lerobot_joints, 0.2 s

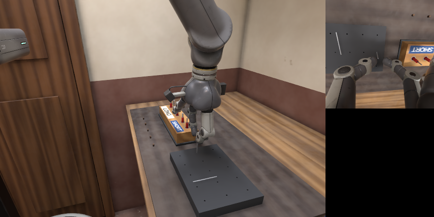R joints 30 58 17 91 -24 40 -108, 621 -140 104, 0 12 -99, 3 99 12, 13, tips 0 -19 176, 30 123 159, 0 17 178, -30 120 161. Torso joints 924. Camera 399 -584 397, 24 89 -40, 96 -27 -3
{"j1.pos": 29.7, "j2.pos": 58.0, "j3.pos": 17.0, "j4.pos": 91.5, "j5.pos": -24.0, "j6.pos": 40.4, "j7.pos": -107.7, "grip.pos": 9, "thumb_x.pos": 0.0, "thumb_y.pos": -18.9, "thumb_z.pos": 175.6, "index_x.pos": 30.3, "index_y.pos": 122.7, "index_z.pos": 158.8, "middle_x.pos": 0.0, "middle_y.pos": 17.4, "middle_z.pos": 178.2, "ring_x.pos": -30.3, "ring_y.pos": 119.9, "ring_z.pos": 161.2, "t1.pos": 924.0}

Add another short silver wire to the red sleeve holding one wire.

{"j1.pos": 29.6, "j2.pos": 59.4, "j3.pos": 16.8, "j4.pos": 90.7, "j5.pos": -24.1, "j6.pos": 39.7, "j7.pos": -107.5, "grip.pos": 9, "thumb_x.pos": 0.0, "thumb_y.pos": -19.1, "thumb_z.pos": 175.6, "index_x.pos": 30.3, "index_y.pos": 125.0, "index_z.pos": 157.2, "middle_x.pos": 0.0, "middle_y.pos": 17.5, "middle_z.pos": 178.1, "ring_x.pos": -30.3, "ring_y.pos": 123.0, "ring_z.pos": 158.2, "t1.pos": 923.9}
